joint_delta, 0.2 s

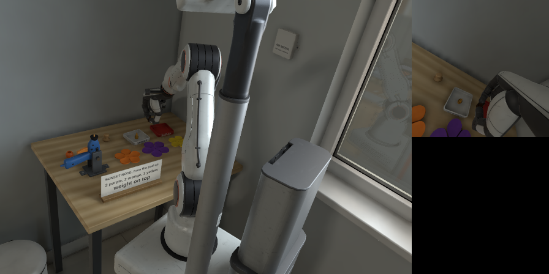R joints 44 27 97 26 30 -56, 594 -410 97, 0 3 -100, 93 -37 -1, 2, tips 25 49 154, 26 81 156, 9 64 89, -14 61 80, -31 59 72. Torso joints 447. Base. Camera -293 641 859, 42 -75 -50, -81 -56 16

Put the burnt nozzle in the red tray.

R496514492420445667499t501506498i501494497m500499501r500500500l501500500 B500500500
